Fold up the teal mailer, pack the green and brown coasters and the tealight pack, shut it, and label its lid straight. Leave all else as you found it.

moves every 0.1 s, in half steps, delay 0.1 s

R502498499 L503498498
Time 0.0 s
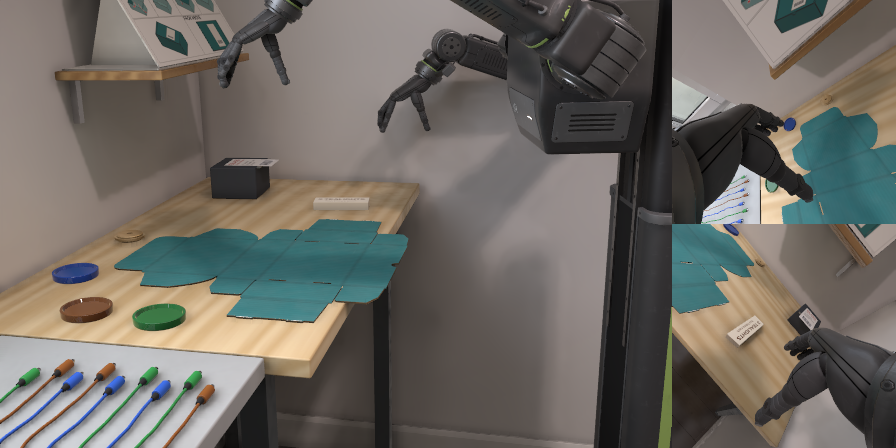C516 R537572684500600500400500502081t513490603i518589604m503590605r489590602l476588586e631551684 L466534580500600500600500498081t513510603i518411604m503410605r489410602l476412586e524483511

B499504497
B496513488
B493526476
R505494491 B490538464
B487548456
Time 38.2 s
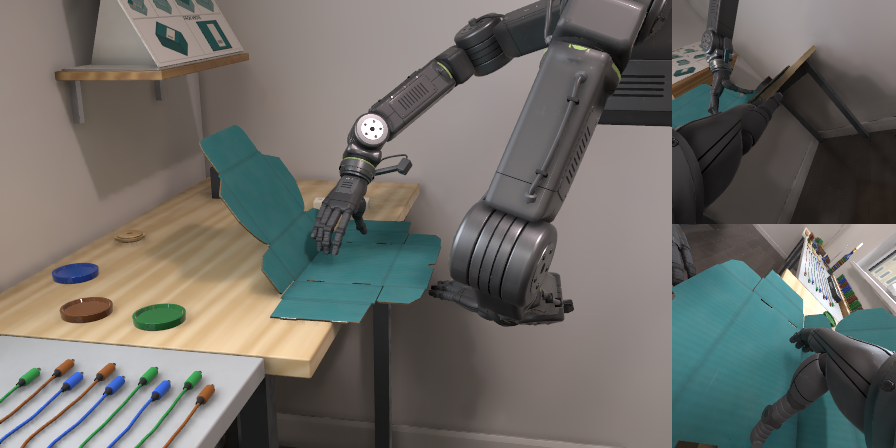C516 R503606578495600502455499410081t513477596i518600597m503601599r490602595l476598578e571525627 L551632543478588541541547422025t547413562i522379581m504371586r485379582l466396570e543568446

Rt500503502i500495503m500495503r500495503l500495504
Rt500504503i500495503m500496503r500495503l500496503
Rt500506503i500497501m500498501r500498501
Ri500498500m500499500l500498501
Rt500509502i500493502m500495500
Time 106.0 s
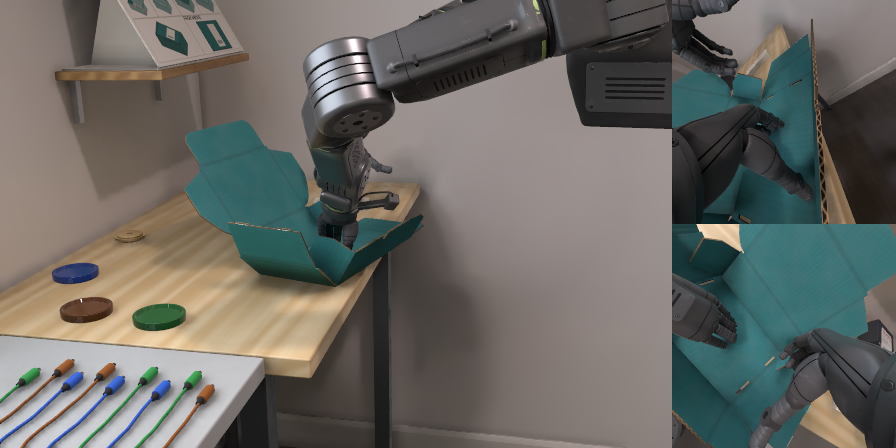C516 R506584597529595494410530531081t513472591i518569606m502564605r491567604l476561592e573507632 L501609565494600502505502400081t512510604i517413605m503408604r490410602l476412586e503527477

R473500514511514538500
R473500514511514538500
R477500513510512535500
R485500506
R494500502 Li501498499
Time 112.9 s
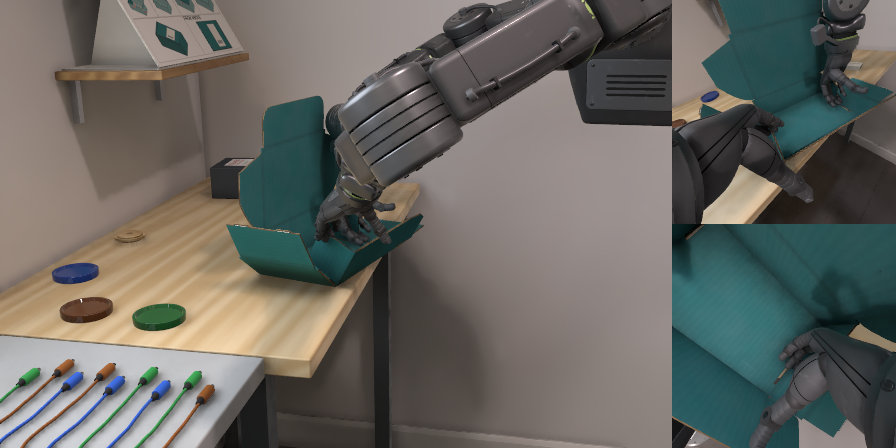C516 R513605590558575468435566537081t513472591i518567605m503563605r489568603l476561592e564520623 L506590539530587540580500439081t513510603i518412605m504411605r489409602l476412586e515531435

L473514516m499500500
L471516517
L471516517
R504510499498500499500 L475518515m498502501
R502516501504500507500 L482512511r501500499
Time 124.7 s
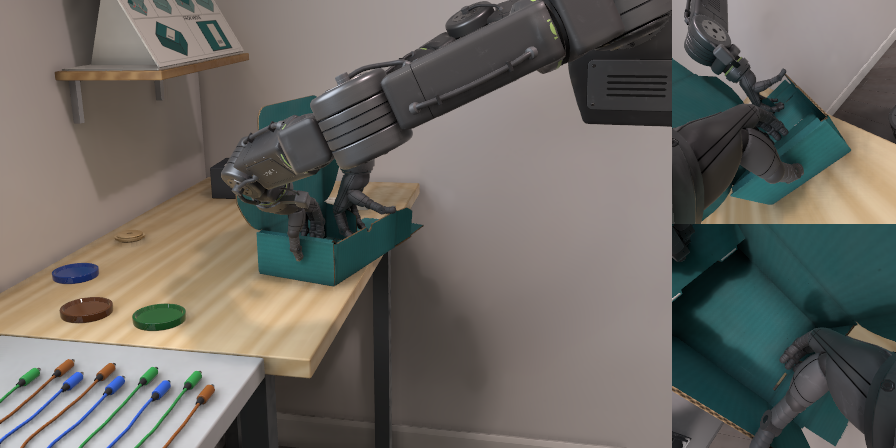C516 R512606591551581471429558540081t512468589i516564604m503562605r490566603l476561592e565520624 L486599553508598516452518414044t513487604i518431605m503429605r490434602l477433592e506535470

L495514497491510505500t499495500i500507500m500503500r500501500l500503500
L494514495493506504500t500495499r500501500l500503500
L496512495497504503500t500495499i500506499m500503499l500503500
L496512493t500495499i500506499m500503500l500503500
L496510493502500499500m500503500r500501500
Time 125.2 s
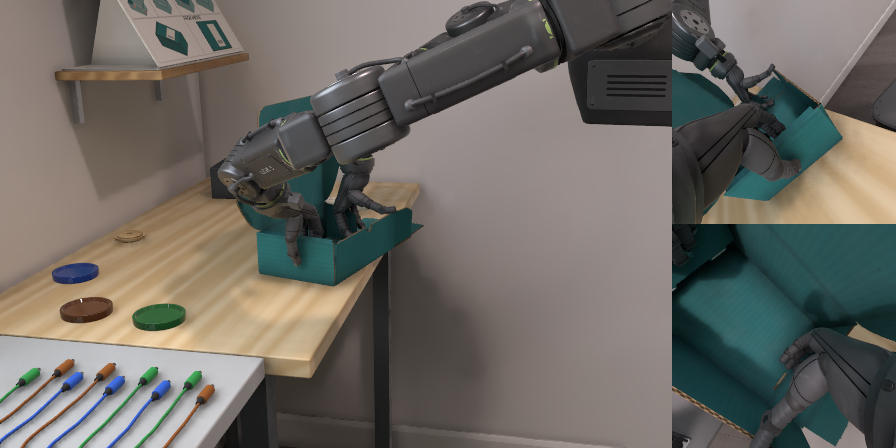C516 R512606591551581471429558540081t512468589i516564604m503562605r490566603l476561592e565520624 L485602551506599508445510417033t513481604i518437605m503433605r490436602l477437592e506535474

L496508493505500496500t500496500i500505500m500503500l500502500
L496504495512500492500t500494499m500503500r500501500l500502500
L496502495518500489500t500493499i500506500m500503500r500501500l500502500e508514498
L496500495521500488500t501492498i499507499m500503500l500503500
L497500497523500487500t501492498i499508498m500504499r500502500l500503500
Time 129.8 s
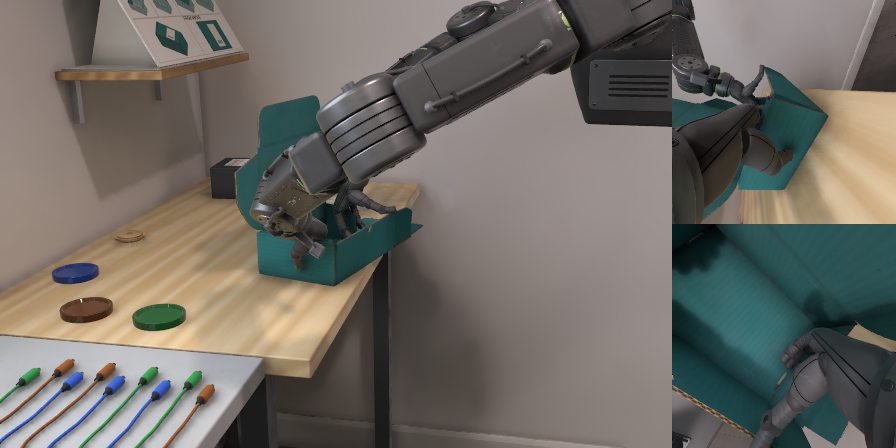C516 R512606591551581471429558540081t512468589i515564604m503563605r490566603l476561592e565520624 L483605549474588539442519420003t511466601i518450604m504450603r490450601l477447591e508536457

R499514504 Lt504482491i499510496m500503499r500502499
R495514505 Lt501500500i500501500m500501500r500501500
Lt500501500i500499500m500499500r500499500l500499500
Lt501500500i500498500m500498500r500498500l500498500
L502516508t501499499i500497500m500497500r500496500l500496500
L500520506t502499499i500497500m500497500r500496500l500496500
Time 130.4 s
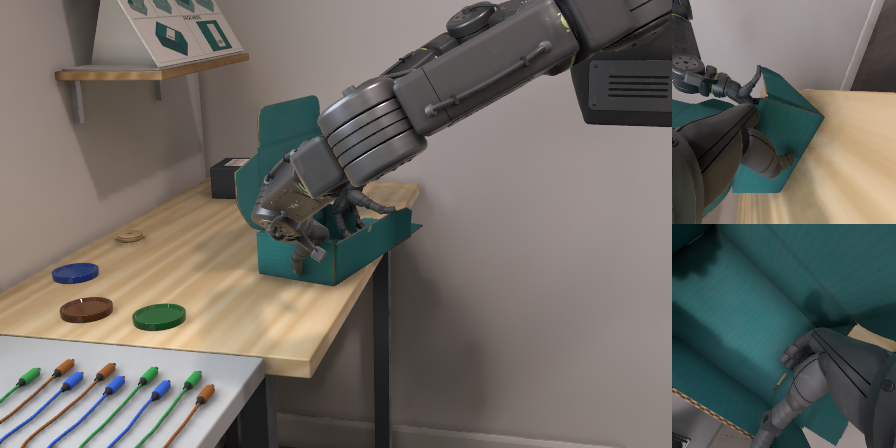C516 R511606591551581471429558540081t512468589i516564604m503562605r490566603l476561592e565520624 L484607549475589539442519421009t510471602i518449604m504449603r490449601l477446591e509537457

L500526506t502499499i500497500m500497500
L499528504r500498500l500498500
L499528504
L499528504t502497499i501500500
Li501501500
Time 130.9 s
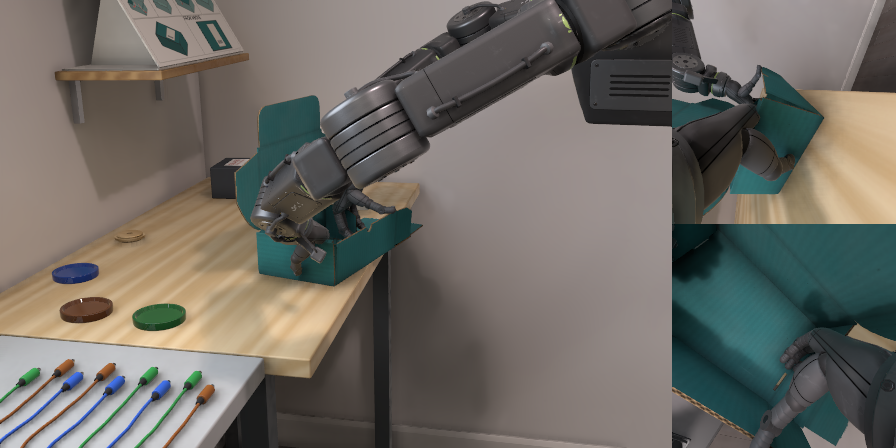C516 R511606591551581471429558540081t512468589i516564604m503562605r490566603l476561592e565520623 L484607549476589539442519421016t510473601i518444604m504445603r489445601l477442591e509538458

Lt503496499
Lt503502502i499498501m500497502r500500501l500501500
Lt503495500i498503500m500499501r500501501l500502500
Lt503486496i498508498m500502500
hold
Lt502490498i500505499r500502500l500502500
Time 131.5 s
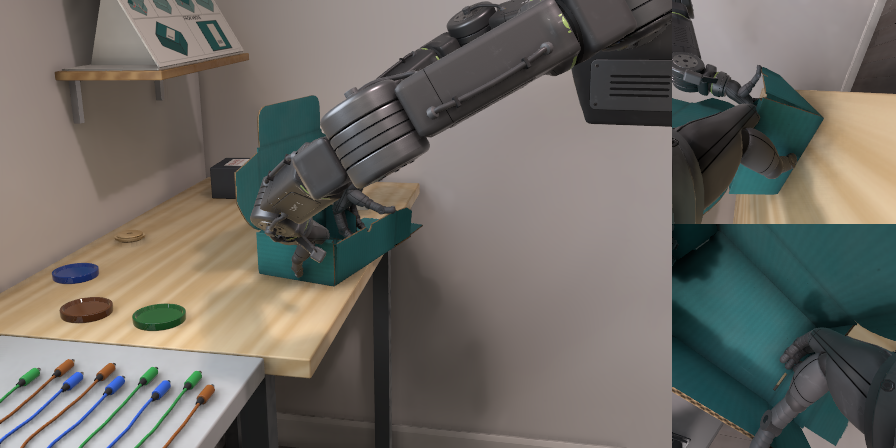C516 R511606591551581471429558540081t512468589i516564604m503562605r490566603l476561592e565520623 L484607549477589539442520421015t512472602i518445605m504444604r489445602l477444591e509538458

Lt501496500i500501500m500500501r500502500
L499518504t501499500i500499500m500498501
L500508506t501500500i500499500
R497512505 L500498506t501501500i500498500
R497512505500500500500 L500490506t501501501
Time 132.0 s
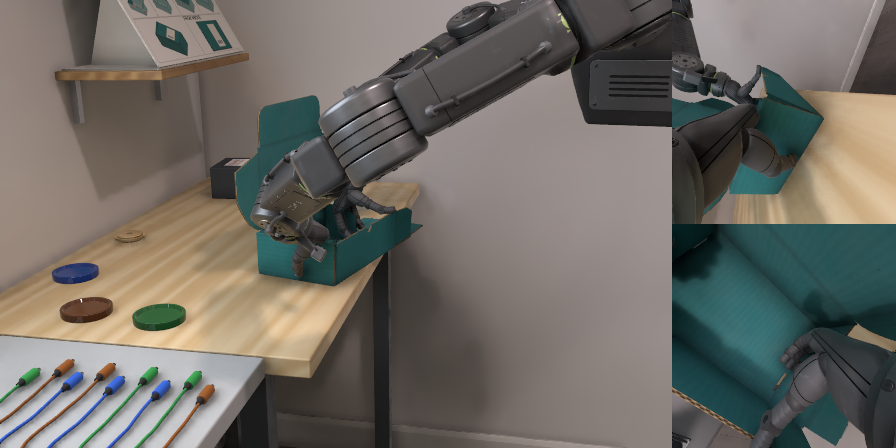C516 R511606591551581471429558540081t512468589i516564604m503562605r490566603l476561592e565520623 L484607549476589538442519421016t512473603i517445604m504444605r489447602l477445591e509537458

R497510505501500504500 L499490504t500501501i500499501m500499501
R499510504504500505500 L499492504l500501500
R501508504
Ri503507501 Lt499499500
Ri505510501
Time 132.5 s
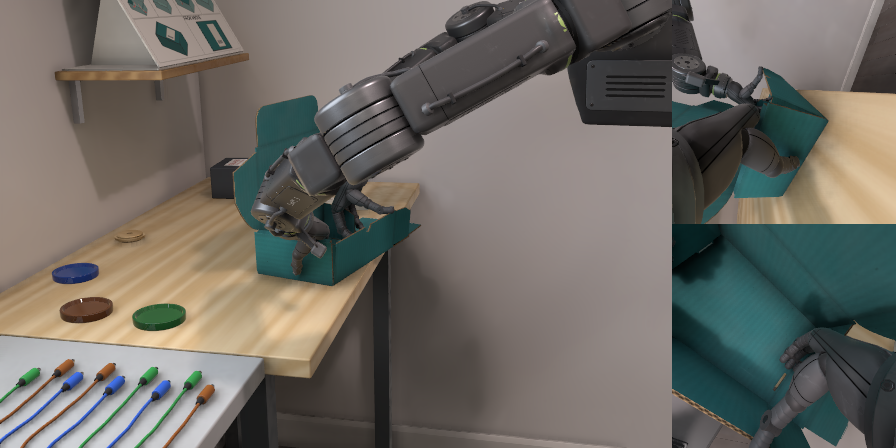C516 R511606591549582472428557540081t512468589i516565604m503563605r490566603l476561592e566519624 L484606550475589539442518421022t513477605i517442606m504443606r489446603l477446591e508536457

Ri507512501
Ri507514500
Rt499504503i505517500
Rt498504502i503519499
Lt500499499
hold
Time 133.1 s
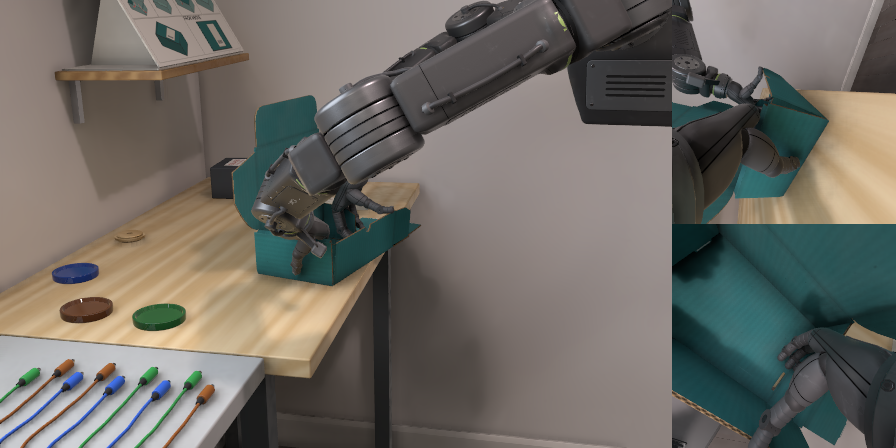C516 R511606592549582472428557541081t513468589i520565605m503563605r490566603l476561592e566519624 L484605550475589539442518421022t513477605i517442606m504443606r489446603l477446591e508536457

R500510500 L499500498
hold
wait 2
R500508500501500504500
R500506500
R500504500504500505500
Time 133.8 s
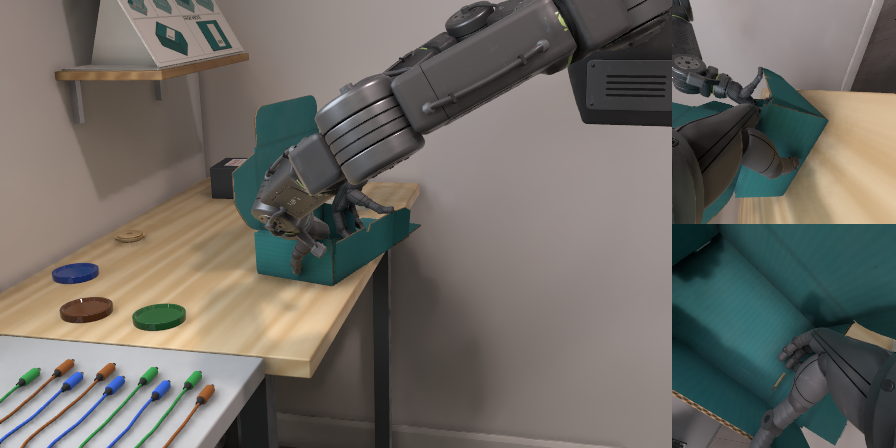C516 R511606592549583472428556541081t513469588i519565604m503563605r490566603l476561592e566519624 L484605550475589539442518421022t513477604i517442606m504443606r489446603l477446591e508536457

R499502502
R499502502
R497504503
R497504503i495504501
R495504504i493503501
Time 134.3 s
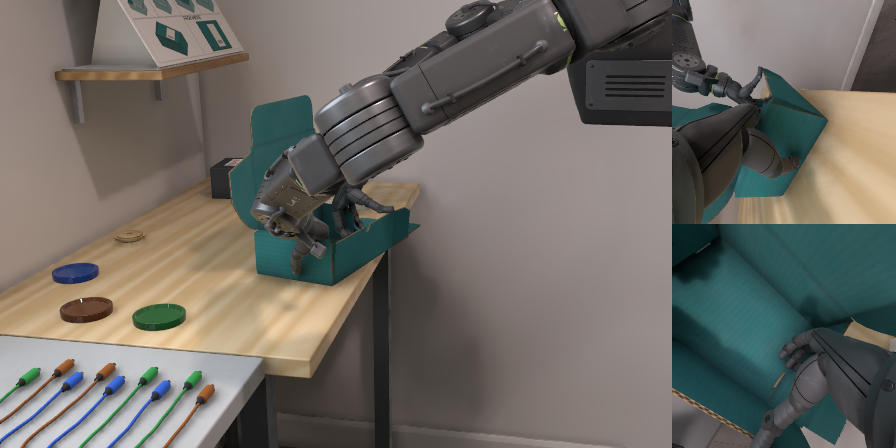C516 R510605592548584473427555541081t512469588i520568604m503563605r490567603l476561592e566519625 L484605550475589539442518421022t513477604i517442606m504443606r489446603l477446591e508536457

R497504505i492502501 L500500500
Ri493505500
Ri497509500
Rt501503502i502513500
Ri506504500
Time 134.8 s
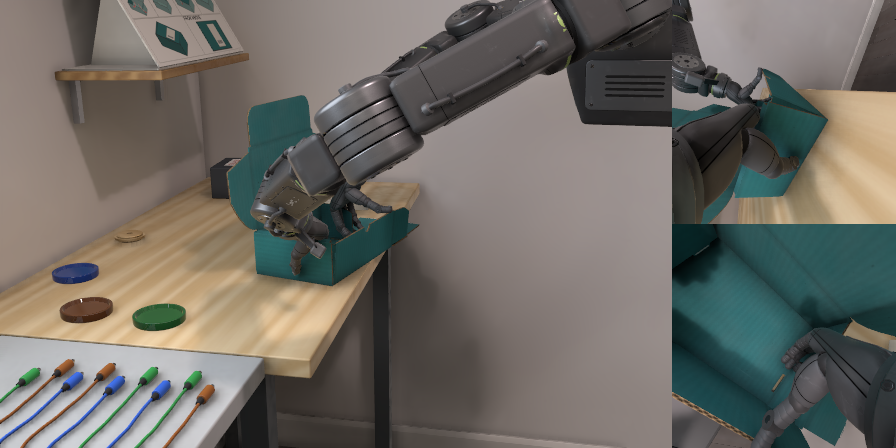C516 R510605592547584473427554541081t512469588i513566605m503563605r490566604l476561592e566519624 L484605550475589539442518421022t513477604i517442606m504443606r489446603l477446591e508536457

R501506502501500502500i508507499
Rt499503502i509510498
R500504500i509512498
Ri506513499
Rt500503502i499500502m501498500r500495499l500495499
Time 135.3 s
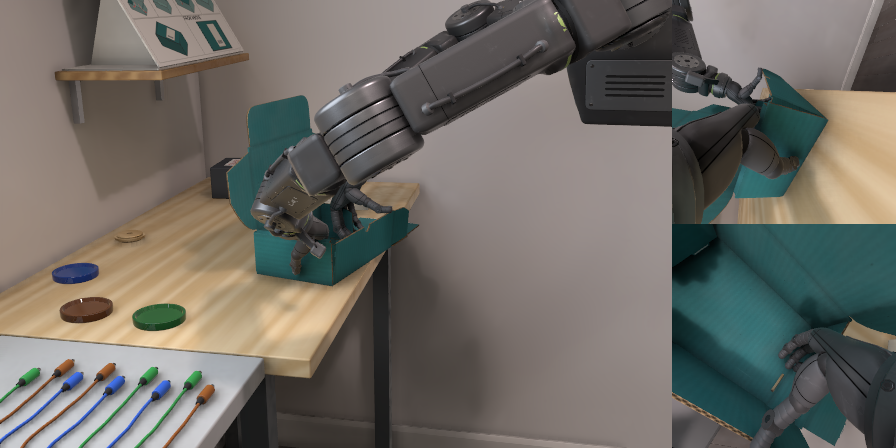C516 R510605592547584473427554542081t512469588i522569604m503563605r490566603l476561592e566519624 L484605550475589539442518421022t513477604i517442606m504443606r489446603l477446591e508536457

Ri496492502m501496499r500493498l500492499
Ri496493502m501495499
Ri497496501r500498499
Ri499498500m500499500r500501500
Rm499502501
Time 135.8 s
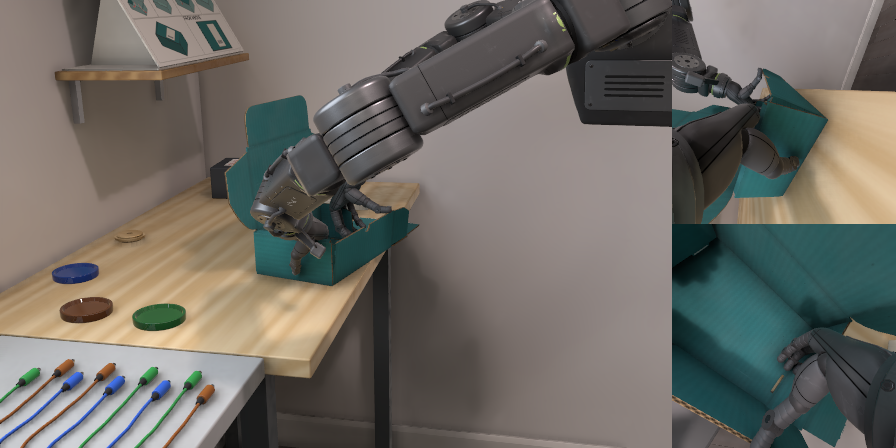C516 R509605592547584473427554542080t512469588i519563606m504559605r489561602l476554591e566519624 L484606550475589539442518421022t513477604i517442606m504443606r489446603l477446591e508536457

Rm499504501
hold
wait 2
L502506499
L502512499
L502518499
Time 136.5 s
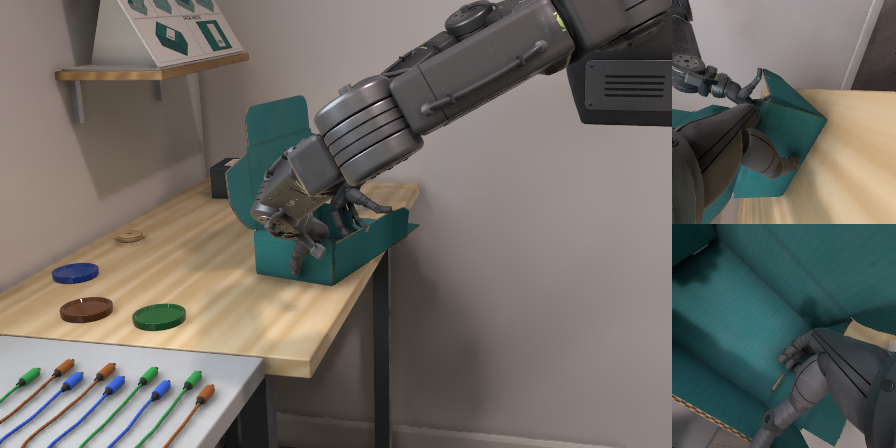C516 R510605592547584473427554542081t512469588i518562606m503561605r489562602l476553591e566519624 L484606550475589539442518421022t513477604i517442606m504443606r489446603l477446591e508536457

R502504501 L499518498498500501500
R502506501500500500500 L501518498
R504506499499500498500
R504508499 L499514498501500502500
R505510496499500498500e497500497
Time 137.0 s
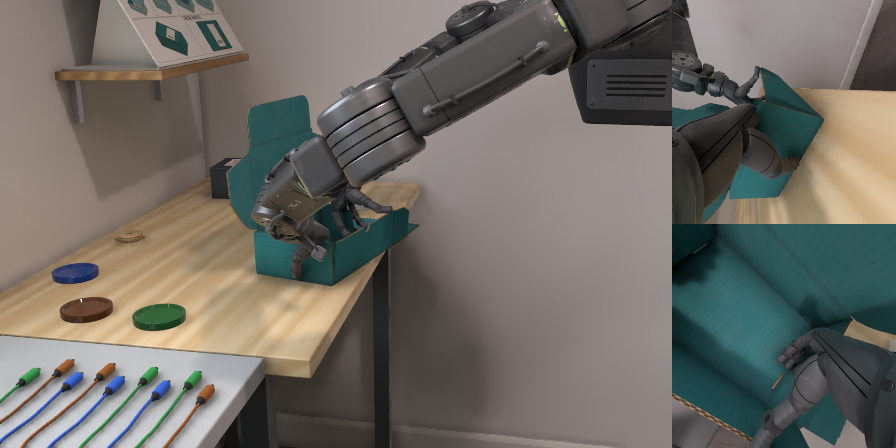C516 R510606592548584473427555541081t513469588i518562606m503562606r489562602l476553591e565519624 L484607550475589538442518420022t512477604i517443606m504443606r489447602l477446591e509537458

R505510496498500499500
R508510498497500497500
R508512498m500498499r500498499
R508512498i499499500m500497499r500497499
R506512498499500498500i499498501r500496499
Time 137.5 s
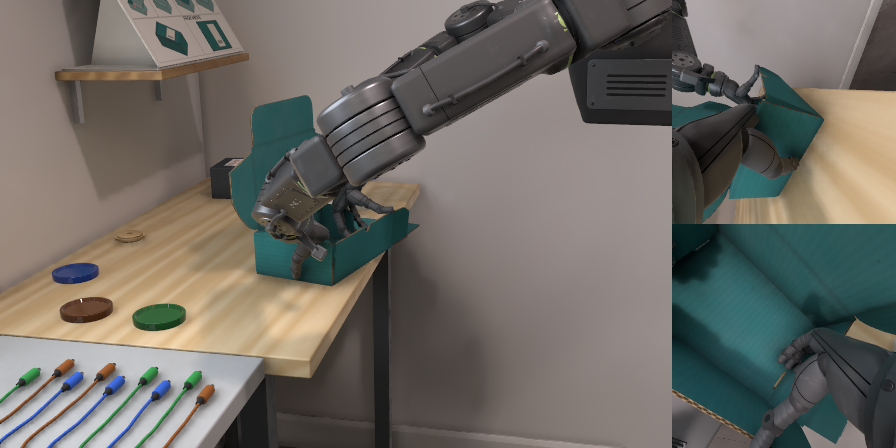C516 R511606592550582472429557541080t513469588i518561606m503561605r489561601l476553591e565519624 L484607550475589537443517420022t512477604i517443606m504443606r489447602l477446591e509537458

R506512498i499497501m500498500r500497499
Rr500499499
Ri499498500m500501501r500501500
Rm500503501
Rm500504501
Rm500504500
Rt494505505m500504500
Rt484511508m499504500
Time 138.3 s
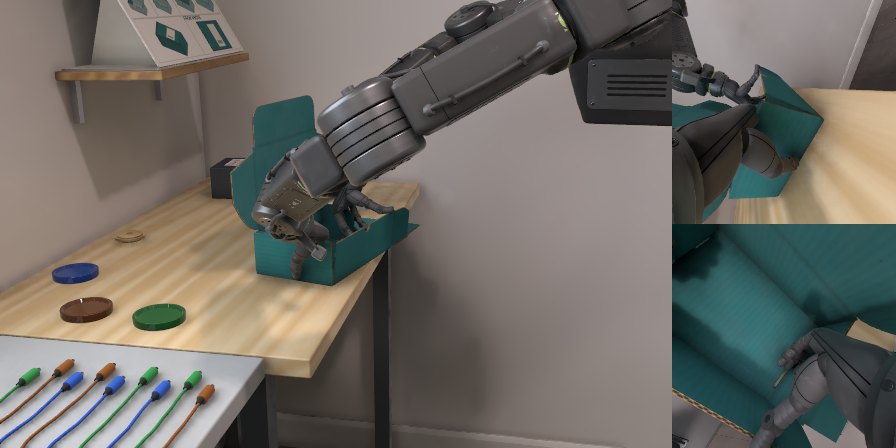C516 R511606592551582472429558541078t513469588i516557606m504561605r489560601l476553591e565519623 L484607550475589537443517420022t512477604i517443606m504443606r489447602l477446591e509537458

Rt485511508
hold
Rm500501500
Rm500498500
Rm501496500
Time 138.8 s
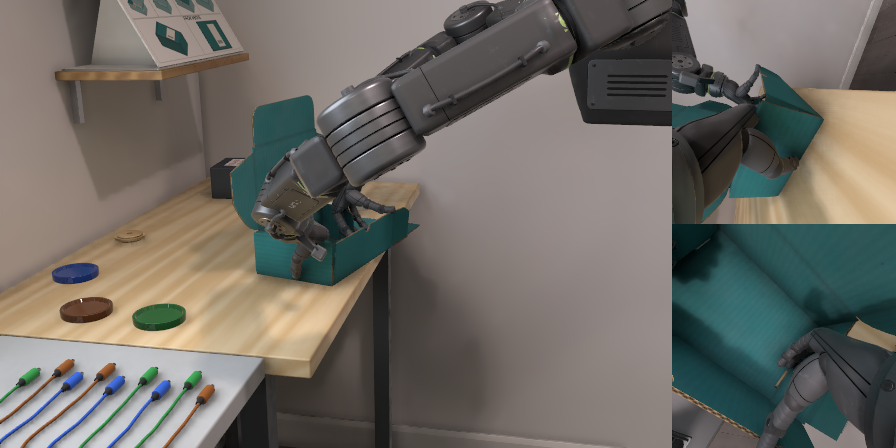C516 R511606591551581471430559541078t505470591i516557606m503563605r489560601l476553591e564519623 L484607550475589537443517420021t512477604i517443606m504443606r489447602l477446591e509537458

R505514503 Lt500499500
Rm500498500
hold
Rm499501500
hold
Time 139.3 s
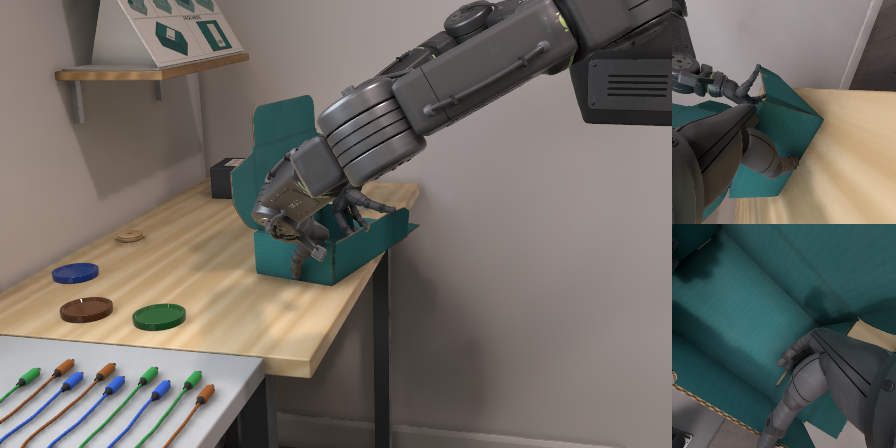C516 R511605591552580471431560541074t505472593i516557606m504560605r489560601l476553591e564519623 L484607550475589537443517420021t512477604i517443606m504443606r489447602l477446591e509537458

Rm499502500
hold
hold
L499508498
L499502498
L500496500
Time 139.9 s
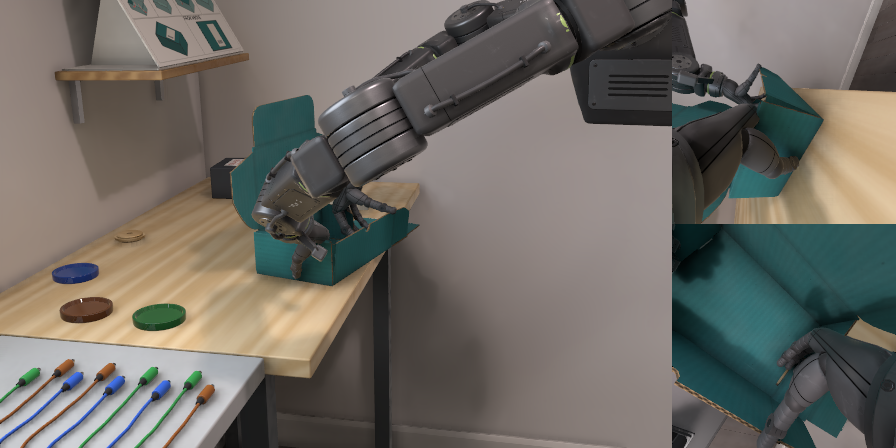C516 R511605591553580471431560540074t505473594i516557606m503562605r489560601l476553591e564519623 L484607550475589538443517420021t512477604i517443606m504443606r489447602l477446591e509537458

L501492502e496490495
R502516508501498502500 L501492502
R504516507498498499500
R504514505494498495500m501499500
R505512503494498493500m501498500
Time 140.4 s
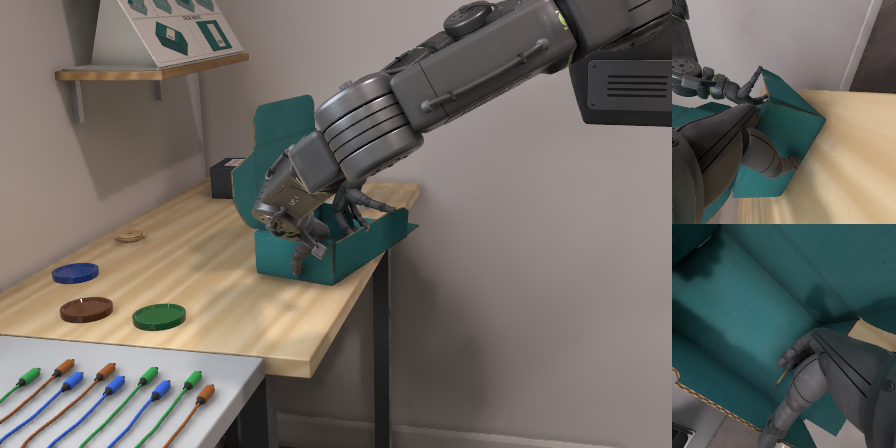C516 R511605591554579470432562540073t505474595i516557606m503562605r489560601l476553591e564519623 L484606550474589538442517420021t512476604i517442606m504443606r489446603l477446591e508536457

Rm501497500
Rm501497500
hold
Rm500501500
hold
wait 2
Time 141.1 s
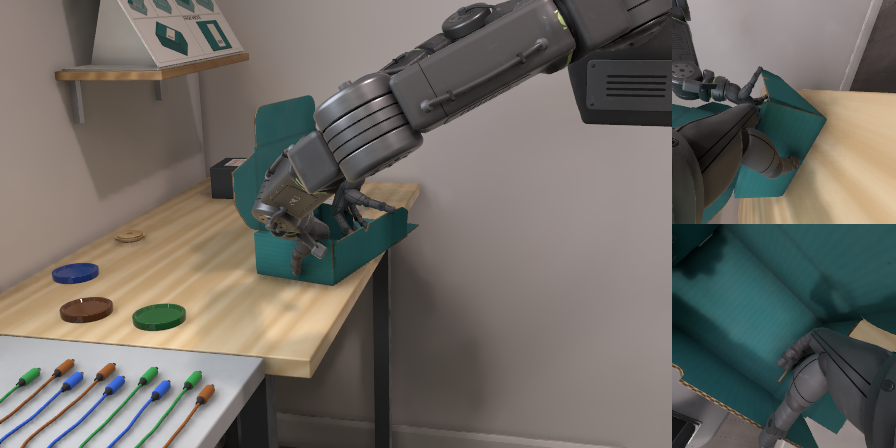C516 R512605590557576468434565538071t504476596i516557606m504560605r489560601l476553591e564520622 L484606550474589539442518420021t512476604i517442606m504443606r489447603l477446591e508536457

hold
hold
L499500504
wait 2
L501500502
hold
R504512505498500501500
R504510505497500497500
R504508505494498493500
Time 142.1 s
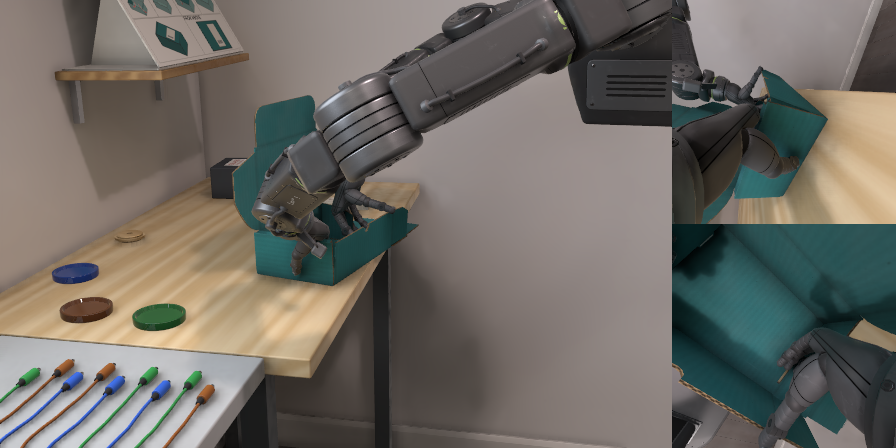C516 R512605590557576468435565538071t504476596i516557606m504560605r489560601l476553591e564520622 L484606550474589539442518420021t513477604i517442606m504443606r489447603l477446591e508536457

R504506505493498491500
R502506506491498490500
Rt493505500m499501500
Rt491507500
Rt492507500
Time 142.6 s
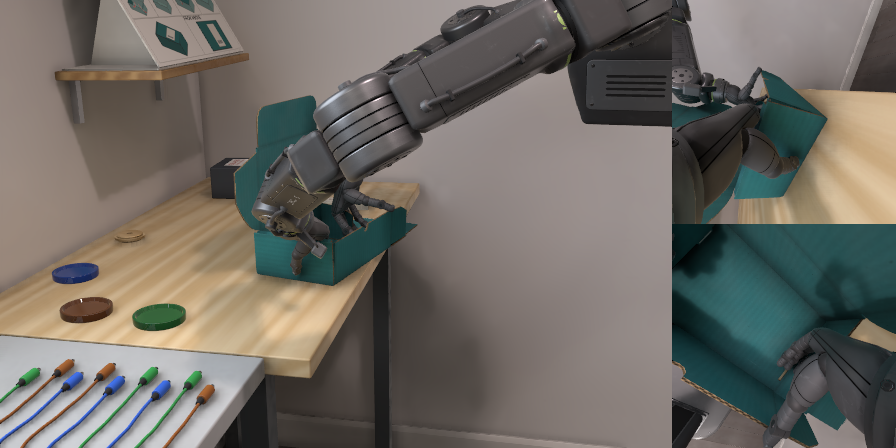C516 R512605591560572466438569537068t500478596i516557606m504560605r489560601l476553591e563521621 L484606550474589538442518420022t513477604i517442606m504443606r489447602l477446591e508536457

Rt493508500
Rt493508500
Rt489510498
hold
hold
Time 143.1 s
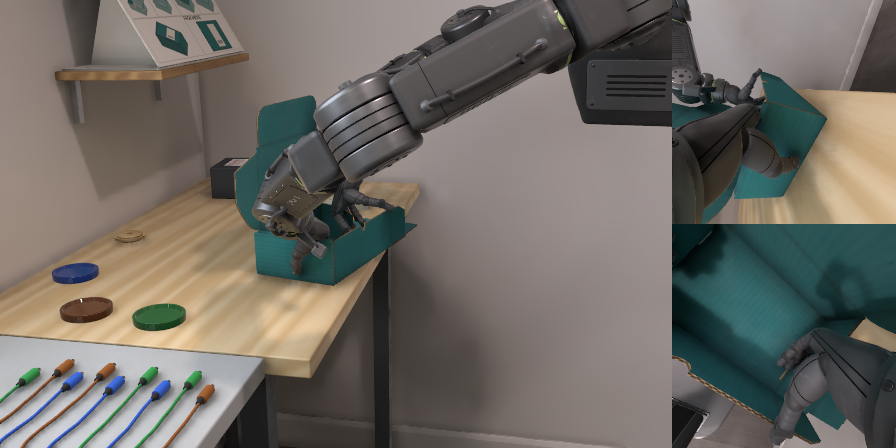C516 R512605591560572466438569537064t494483596i516557606m503561605r489560601l476553591e563521621 L484606550474589539442518420021t513477604i517442606m504443606r489447602l477446591e508536457

R503508503498498501500
R501508504501498502500m500499500
hold
R501508504498498501500m500498500
hold
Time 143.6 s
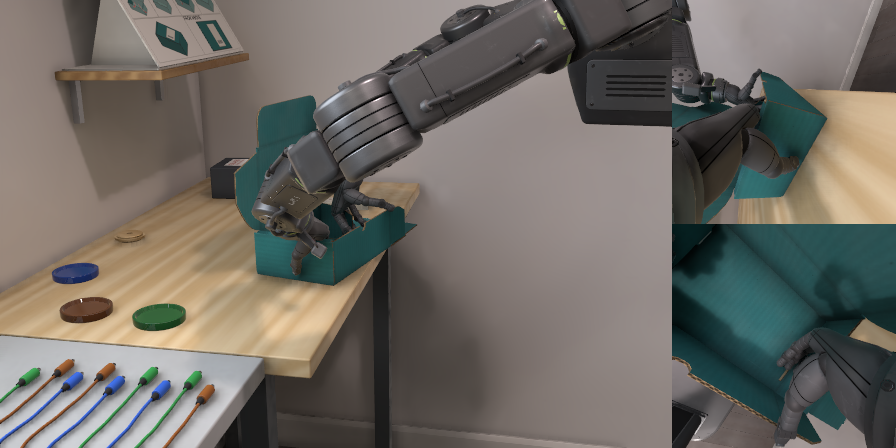C516 R512605590560573467437568537063t491483594i516557606m504561605r489560601l476553591e563521621 L484606550474589539442518420021t513477604i517442606m504443606r489447602l477446591e508536457

hold
Rm499500500 L499498502500496500500t500497499i500502499m500501499
L497498505500494500500t501491498i500506499m500503499r500502499
L497496505502494499500t501483495i500510497m500505498r500503499
L497498505t502475491i499514496m500506498r500504499
R503508503m500501500 Lt503471486i499515494m500507497r501505498
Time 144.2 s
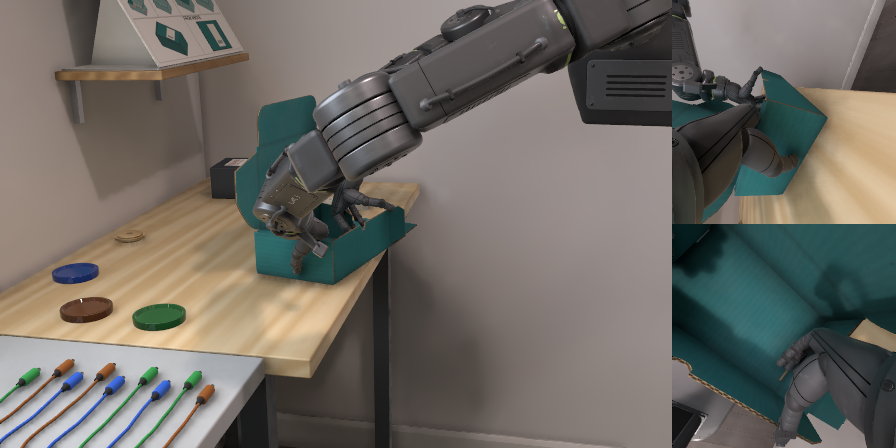C516 R512605591560573466437569537063t490484594i516557606m503560605r489560601l476553591e563521621 L484605550473588538444518419015t513473604i518446605m504446604r489448602l477446591e508535457

Rt496508501 Lt504470484i499514495m500506498r501506498
Rm500501500 Lt505468480i500515493m500506497r501504499
Rt498508502 Lt505466477i500515493m500505498r500504499
hold
Rm499499499 Lt505464476i499518492m500508497r500505498l500504500
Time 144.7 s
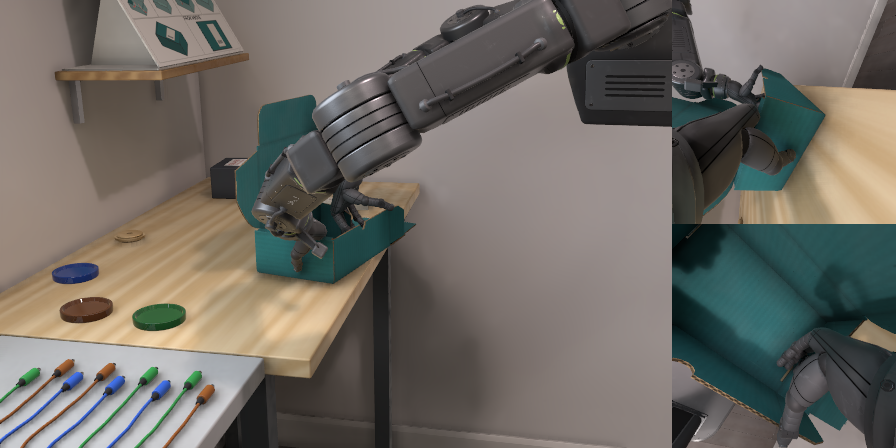C516 R511605591560573466437568537063t488484593i516557606m504562605r489560601l476553591e563521621 L483606550473588538445518418004t513467602i517451603m504450603r490451601l477446591e508535457

L506502505
L506508505
L506512505m501508497l501502500
L504514505
hold
L503514503
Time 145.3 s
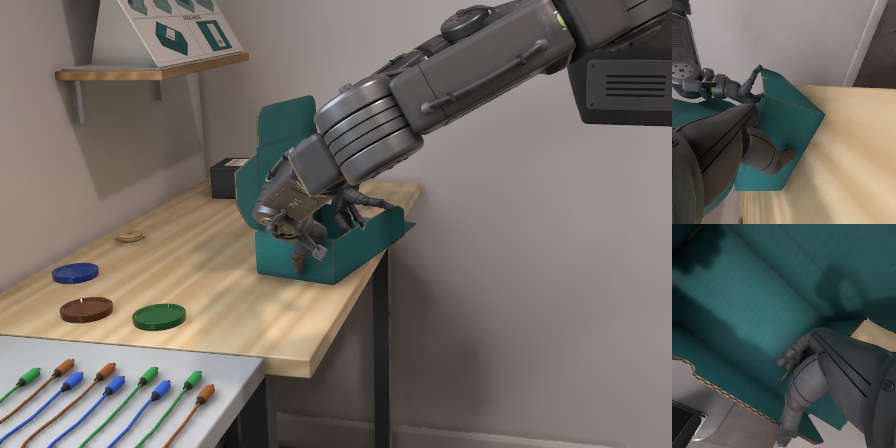C516 R512605591560573466437569537063t489484594i516557606m503561604r489560601l476553591e563521621 L483606550473588538445518419003t513467602i519452604m504451603r490451601l477449592e508536457

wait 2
L504518505
L504522505
L503524503
L503528503
hold
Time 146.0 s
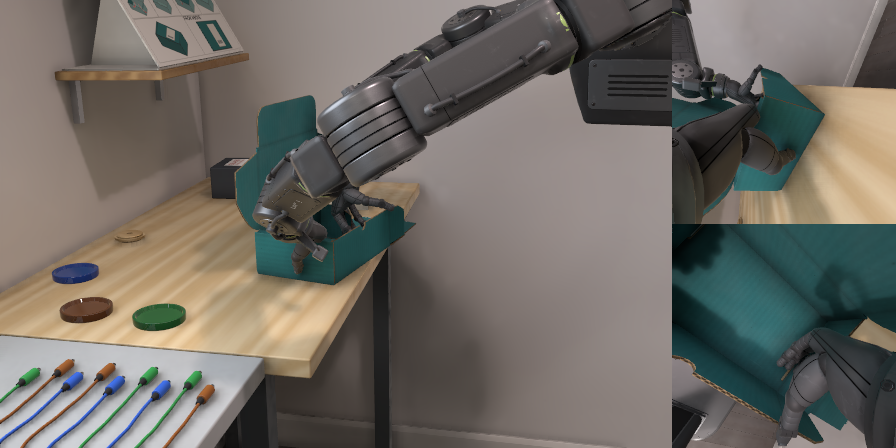C516 R512605591560573466437569537062t489484594i516557606m503561604r489560601l476553591e563521621 L483606550473588538445518418003t513467602i519452604m504451603r490451601l477449592e509537457

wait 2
L503530503t505469481i497515493m500506497r500503499l500502499
Lt504474486i497512495m500504498r500502500
Lt503478489i499510496m500503499
R501508504 L504530505t503481491i501509497m500502499r501502500l501501500
Lt503483493i501508498m500502500
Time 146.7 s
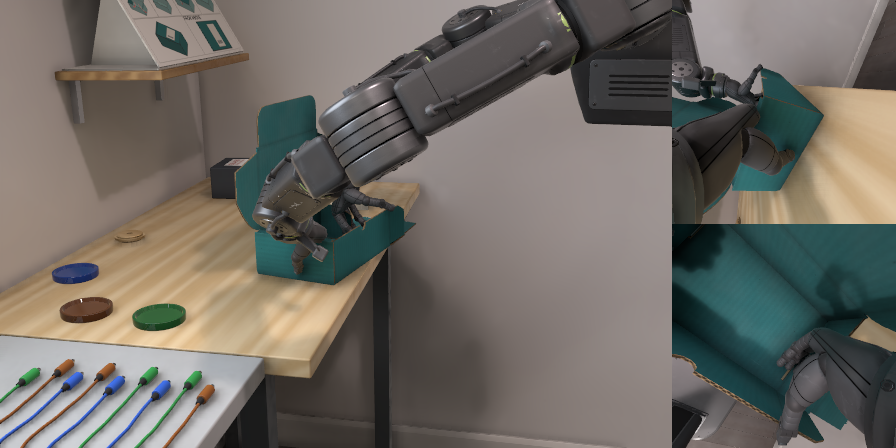C516 R512605591560573466437569537062t489485594i516557606m503561604r489560601l476553591e563521621 L483607550474589538445519418004t512467602i517451604m504451603r489450602l476449591e509537458

Lt503484494i500507498
Lt503485495i500506498m500502500
hold
Lt503486495
Li500505498m500501499
Rm501500501
Rm501500502 Lt503487495
R501506504m501500502 Lm500501500
R501502504498500499500m500499502
R501500504m499499500
R499500502497500497500t498507501
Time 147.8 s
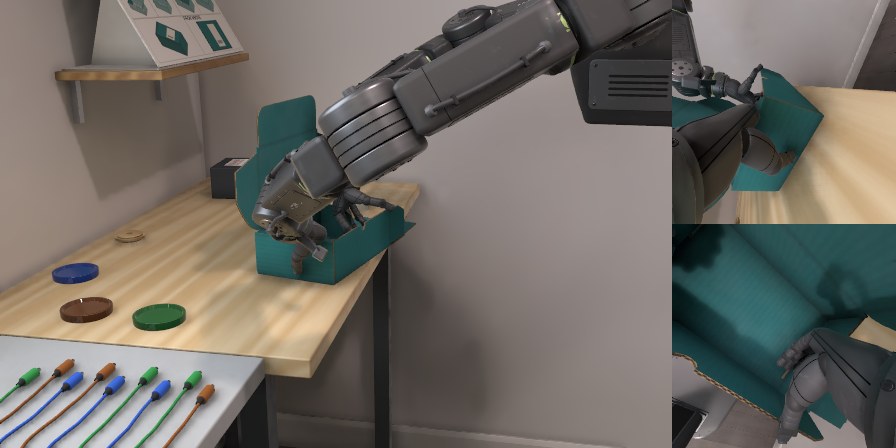C516 R512604591561572466438569537061t489486594i516557606m504561607r489560601l476553591e563521621 L483607550474589538446519418005t512468603i517451604m504450604r490451602l476449592e509537458

R499500502498498499500t498507501m500500498
Rt498508500
Rm500501498
Rt498508500
Rt498508500m499501499
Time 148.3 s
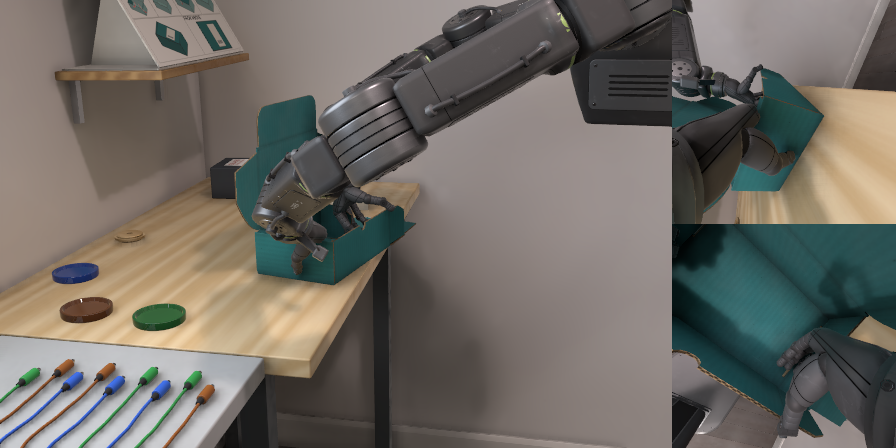C516 R513604590562571466439571536057t489490595i516557606m504561605r489560601l476553591e563521621 L483607550474589538446519418005t512468603i517451604m504450604r490451602l476449592e509537458

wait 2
Rt505491500m500499502
Rt514488502m501498503
Rt514488502m501496503
R497502503t510491500m501497502
Rt499498499m500500499
